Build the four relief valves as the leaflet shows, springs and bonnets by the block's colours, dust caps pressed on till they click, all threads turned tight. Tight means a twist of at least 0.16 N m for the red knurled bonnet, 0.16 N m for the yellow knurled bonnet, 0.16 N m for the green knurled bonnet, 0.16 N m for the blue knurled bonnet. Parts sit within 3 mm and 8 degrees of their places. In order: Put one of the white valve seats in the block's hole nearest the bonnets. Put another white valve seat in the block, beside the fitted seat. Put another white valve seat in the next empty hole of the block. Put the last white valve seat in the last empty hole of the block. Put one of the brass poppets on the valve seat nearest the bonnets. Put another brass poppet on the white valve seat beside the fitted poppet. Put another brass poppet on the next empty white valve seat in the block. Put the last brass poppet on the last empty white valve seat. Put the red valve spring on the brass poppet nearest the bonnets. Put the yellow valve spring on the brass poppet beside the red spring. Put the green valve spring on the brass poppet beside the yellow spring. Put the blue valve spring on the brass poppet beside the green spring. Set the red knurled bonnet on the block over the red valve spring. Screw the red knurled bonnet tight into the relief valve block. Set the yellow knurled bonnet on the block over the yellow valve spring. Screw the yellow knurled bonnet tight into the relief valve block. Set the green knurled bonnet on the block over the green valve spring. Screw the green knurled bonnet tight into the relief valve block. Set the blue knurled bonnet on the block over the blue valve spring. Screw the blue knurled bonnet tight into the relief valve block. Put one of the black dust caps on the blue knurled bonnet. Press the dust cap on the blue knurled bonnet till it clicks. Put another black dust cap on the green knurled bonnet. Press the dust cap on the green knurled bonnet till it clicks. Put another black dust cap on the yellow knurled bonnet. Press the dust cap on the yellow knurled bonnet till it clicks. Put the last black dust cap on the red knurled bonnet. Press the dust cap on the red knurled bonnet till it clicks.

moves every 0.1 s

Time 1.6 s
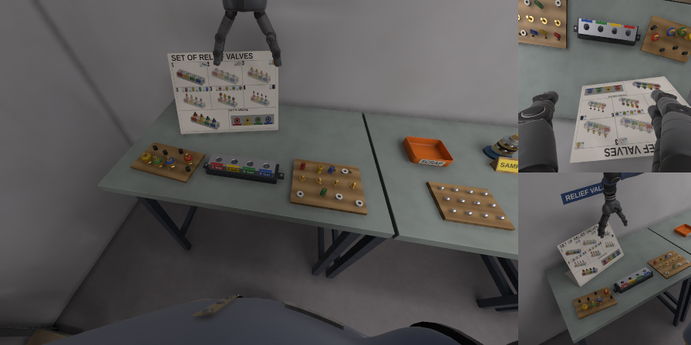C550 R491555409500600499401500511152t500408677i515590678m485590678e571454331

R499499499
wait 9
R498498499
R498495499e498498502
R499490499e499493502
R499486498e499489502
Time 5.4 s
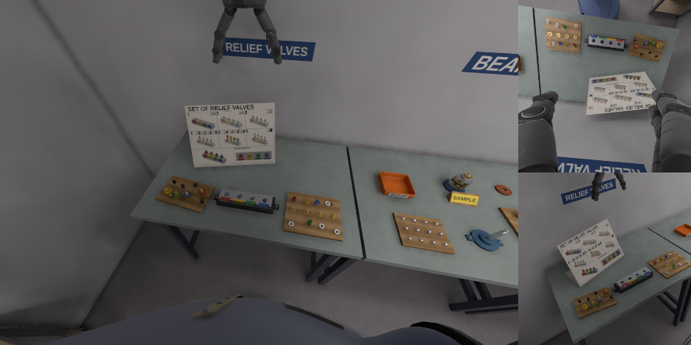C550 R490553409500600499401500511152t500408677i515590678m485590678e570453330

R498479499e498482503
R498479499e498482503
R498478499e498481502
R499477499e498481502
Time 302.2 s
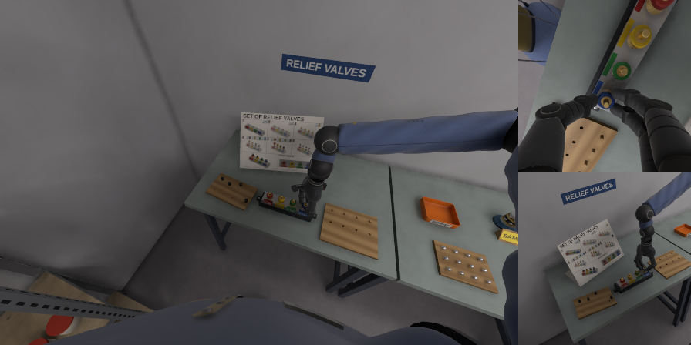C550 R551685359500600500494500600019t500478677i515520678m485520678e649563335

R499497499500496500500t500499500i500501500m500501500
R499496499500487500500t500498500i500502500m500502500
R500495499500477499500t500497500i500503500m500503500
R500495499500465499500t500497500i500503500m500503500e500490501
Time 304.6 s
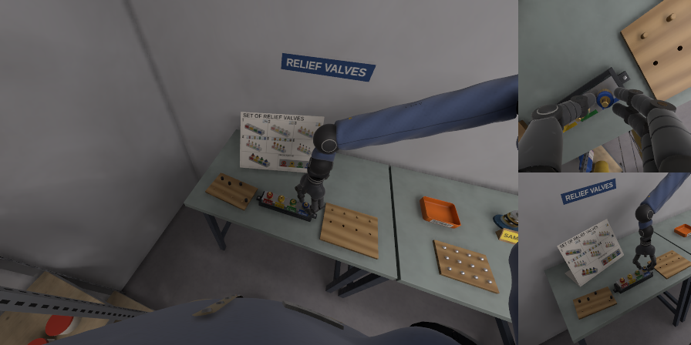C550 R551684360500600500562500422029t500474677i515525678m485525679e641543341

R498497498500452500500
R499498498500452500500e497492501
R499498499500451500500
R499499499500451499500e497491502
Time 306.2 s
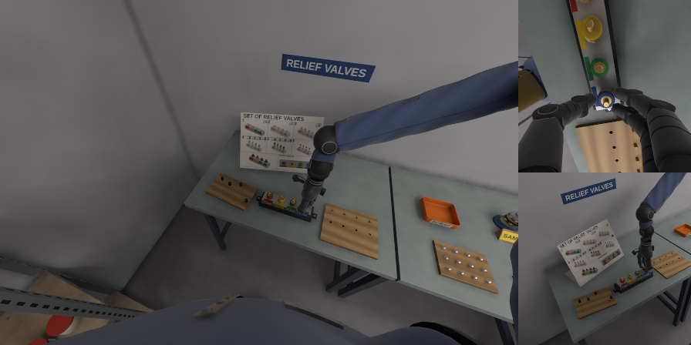C550 R551685359500600500557500582024t500476677i515523678m485523678e638536343

R499499499500503500500t500506499m500494499
R498499499500506500500t500501500i500499500m500499500
R498499499500516500500t500504499i500497499m500497499
R498499500500528500500t500508497i500494498m500494498
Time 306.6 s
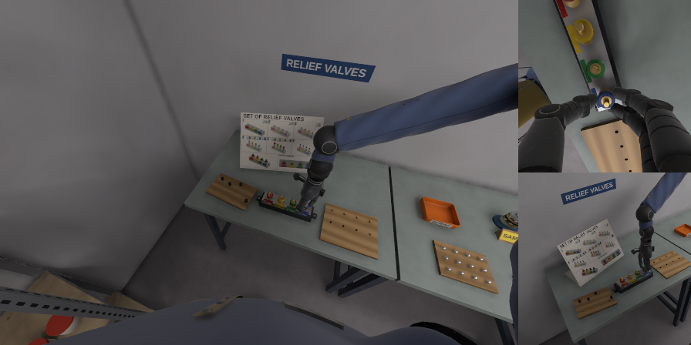C550 R551685359500600500571501571021t500478677i515522678m485521678e639538343

R499499500500539500500t500510496i500493497m500492497
R499498500500546500500
R499498499500549500500t500510497i500493498e506511496
R499499499500549500500
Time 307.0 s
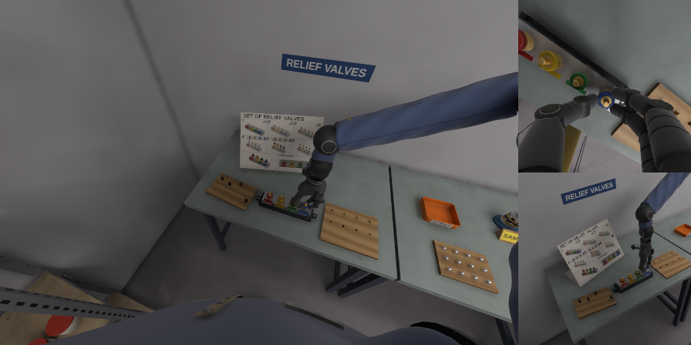C550 R550685359500600500599500511019t500478676i515521677m485520678e641542342

R499498500500549500500e506509496
R500498499500549500500
R500499499500550500500
R500499499500550500500
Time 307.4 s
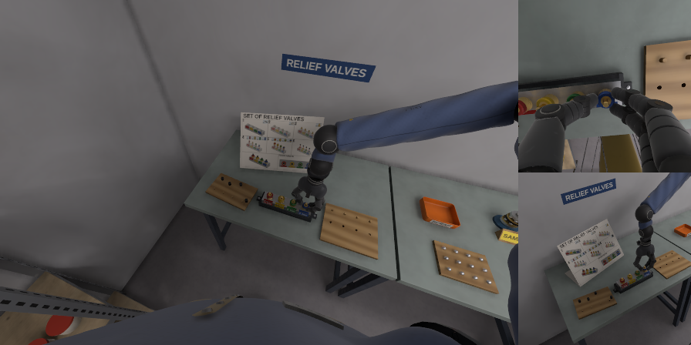C550 R551685360499600500581500442019t500478677i515520678m485520677e643547340

R500498499500549500500e505509496
R500499499500549500500
R500499499500550500500e505507497
R500498498500550500500
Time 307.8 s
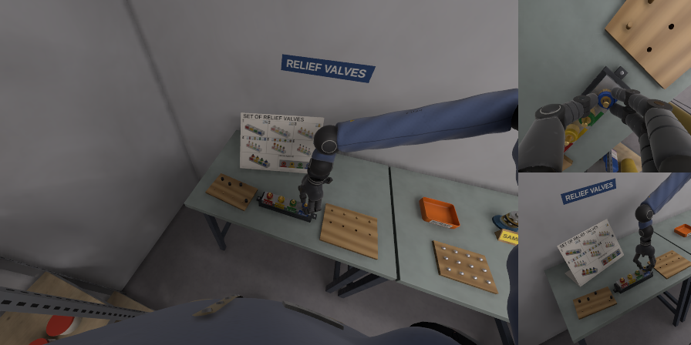C550 R551685360500600500521500402019t500478677i515520678m485520677e645550339

R500498498500549500500
R500499498499549500500
R500499498499549500500e505509496
R500499498500549500500
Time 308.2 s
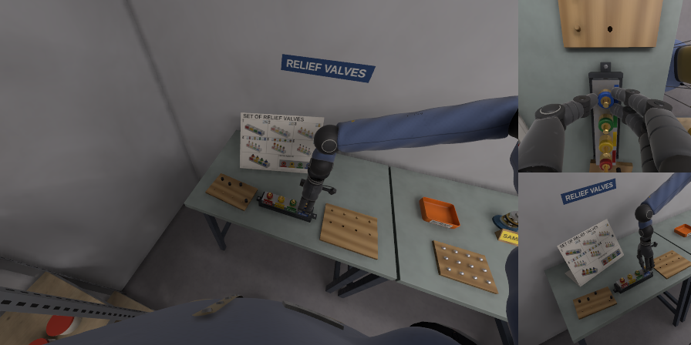C550 R551685360500600500451500413019t500478677i515520678m485520677e647555337

R499498498500550500500e505507496
R499498498500550500500
R499499497500549500500
R499499498500543500500e505507496
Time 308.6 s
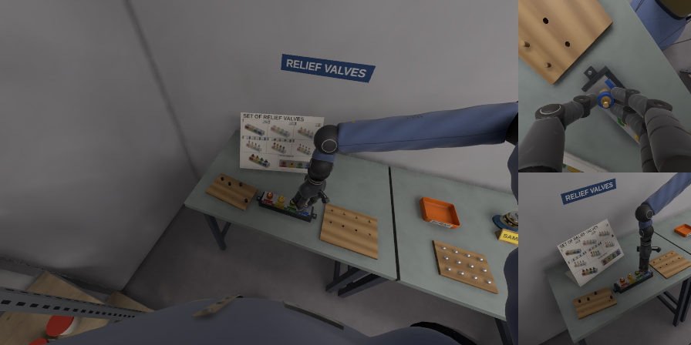C550 R551685359500600500406500467019t500478677i515520678m485520677e648558336

R499499498500535501500
R499498498500521500500
R499498498500508500500
hold
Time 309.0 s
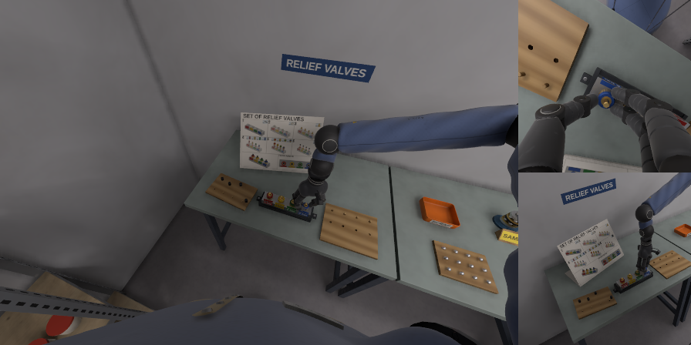C550 R551685359500600500400500493019t500479677i515520678m485520678e648559336

hold
R498496499t500506498i500496499m500496499
R498494499500497500500t500501500i500499500m500499500
R498494499500488500500t500499500i500501500m500501500
R498495499500477500500t500498500i500502500m500502500
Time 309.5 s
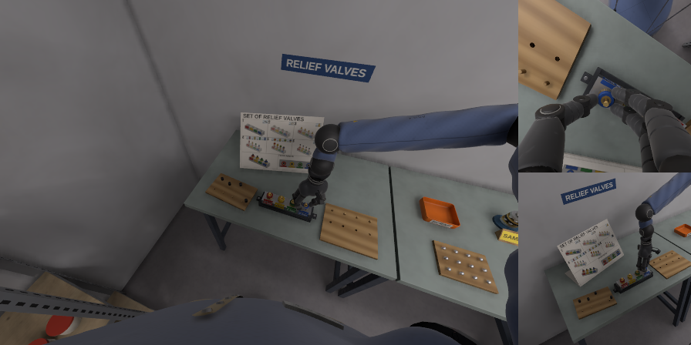C550 R551684359500600500401500486021t500477677i515521678m485521678e648559336

R498498499500465500500t500497500i500504500m500504500e501493500
R499500500500456499500i500503500m500503500
R499501500500451499500m500501500
R498502500500451500500t500499500e499494501
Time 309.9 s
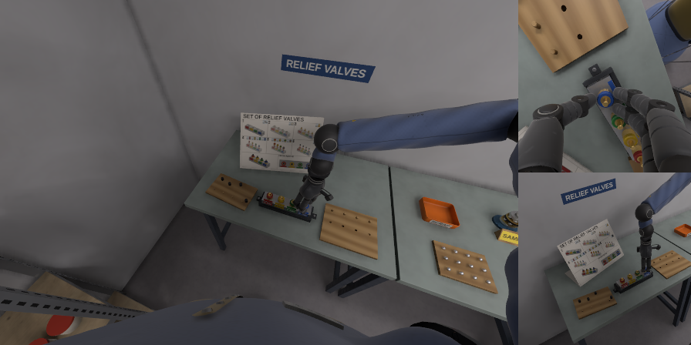C550 R551685360500600500427500432027t500475677i515524678m485524678e647556337

R498501500500451500500t500499499m500501500
R499499499501451499500
R498499499501451500500i500501500
R498499499500450500500
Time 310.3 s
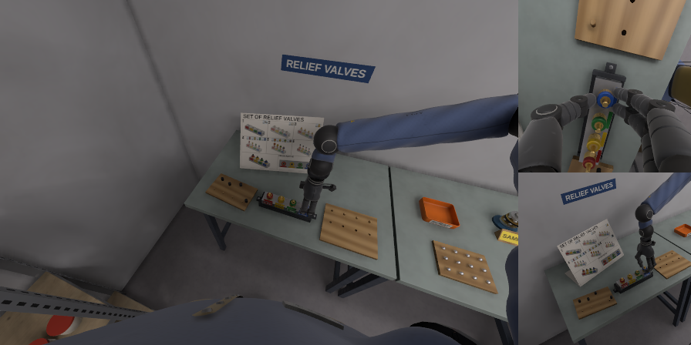C550 R551685360500600500491500400028t500474676i515524678m485525678e646554338

R498499499500451499500e496489504
R498497499500451499500
R497495499500451500500
R498497498500451500500e500490500
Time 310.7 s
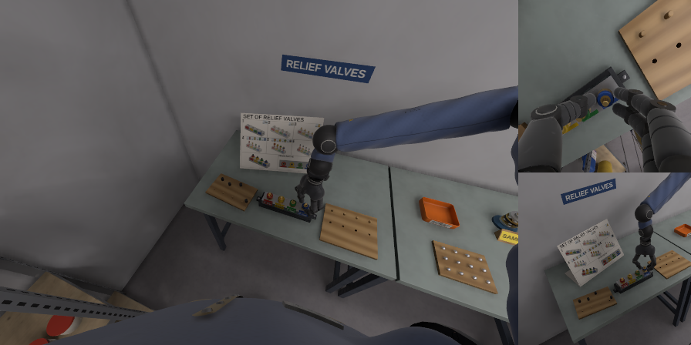C550 R551685359500600500559500419029t500474676i515525678m485525678e644549340

R499498498500451500500
R499499498500451500500
R499499498500451500500e496492502
R499499499501451499500
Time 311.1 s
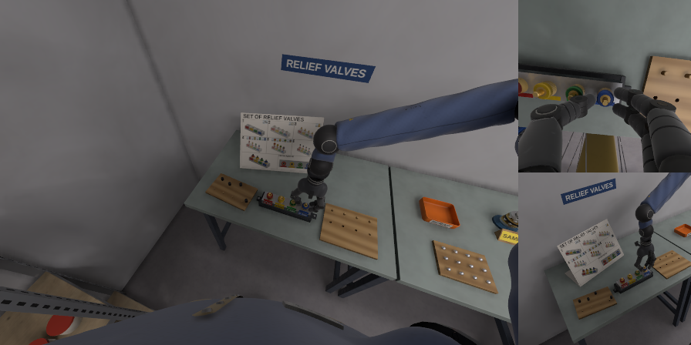C550 R551685359500600499598500479029t500474676i515525678m485525678e642545341

R498499499501451500500
R499500498500451500500e498490501
R500500498500451499500
R499499499500453499500
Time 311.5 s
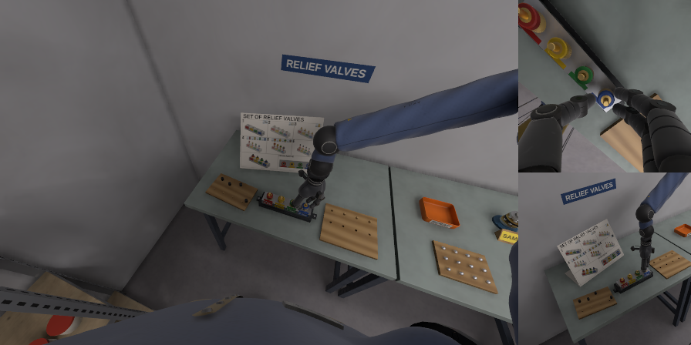C550 R551685359500600500587500550029t500474676i515525678m485525678e640540342

R498500498500461500500
R499499499500471500500
R500499499500484500500
hold
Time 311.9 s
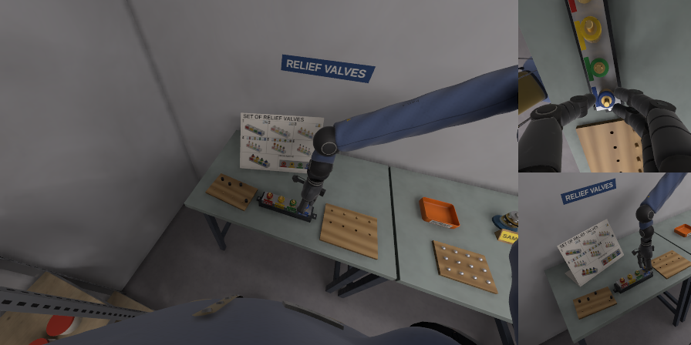C550 R551686359500600500557500582029t500474676i515525678m485525678e639539343

hold
Rt500501500i500498500m500498500
R499499499500502500500t500504500i500495500m500495500
R499499499500503500500i500495500
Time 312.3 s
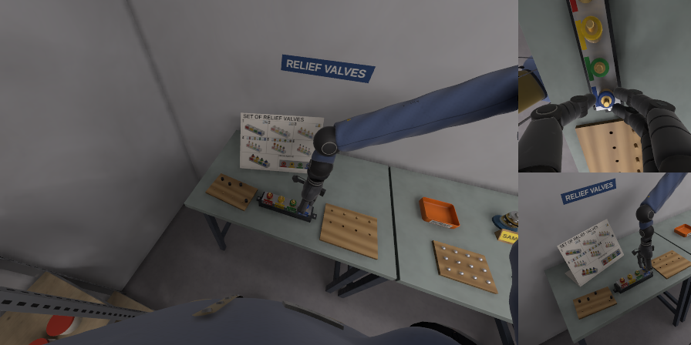C550 R551686359499600500557500582026t500475676i515523678m485523678e639539343

R499499499500506500500t500504500i500495500m500495500
R498499499500516500500t500501500i500500499m500499500e501503499
R498499499500528500500t500503499i500497499m500497499
R499499499500539500500t500506498i500494498m500494498
